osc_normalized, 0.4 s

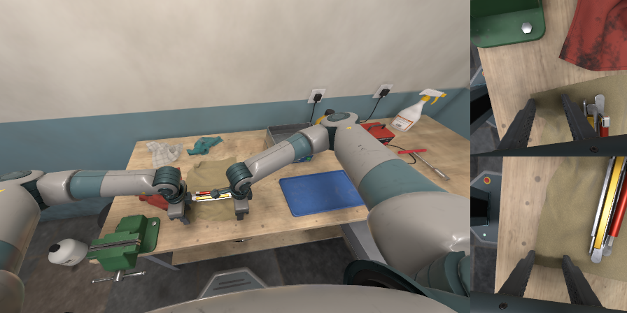R 402 -65 921, 0 -1 -100, 100 0 0, 51. L 414 153 922, -1 0 -100, 100 1 -1, 49. Base. Head -8 48. Camera 134 -10 1578, 66 -9 -75, -14 -99 0

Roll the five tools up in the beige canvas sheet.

[0.001, -0.001, -0.015, 0.000, 0.000, 0.000, 0.20, 0.000, 0.003, -0.012, 0.000, 0.000, 0.000, 0.23, 0.000, 0.000, 0.000, 0.000, 0.000]
